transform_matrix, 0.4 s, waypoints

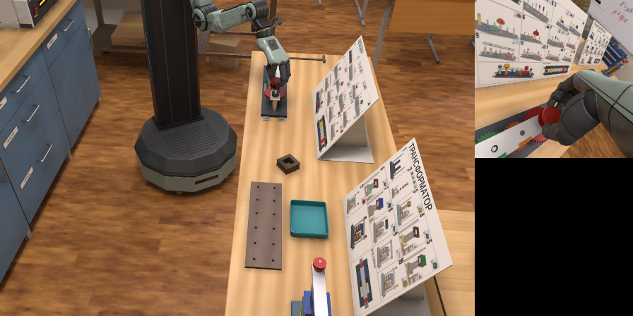R 679 143 119, 0 0 -100, 100 9 0, 35, tips 19 29 148, 31 82 149, 8 83 150, -13 52 68. Base. Camera 1962 -674 1053, -67 34 -66, 44 90 2
matrix: -0.094 0.996 -0.003 0.679 0.996 0.094 0.000 0.143 0.001 -0.003 -1.000 0.119; gripper: 0.035; thumb: 0.019 0.029 0.148; index: 0.031 0.082 0.149; middle: 0.008 0.083 0.150; ring: -0.013 0.052 0.068
base: 0.000 0.000 0.000

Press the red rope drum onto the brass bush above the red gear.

matrix: -0.094 0.996 -0.005 0.679 0.996 0.094 0.000 0.143 0.000 -0.005 -1.000 0.118; gripper: 0.042; thumb: 0.019 0.024 0.149; index: 0.031 0.087 0.150; middle: 0.008 0.088 0.150
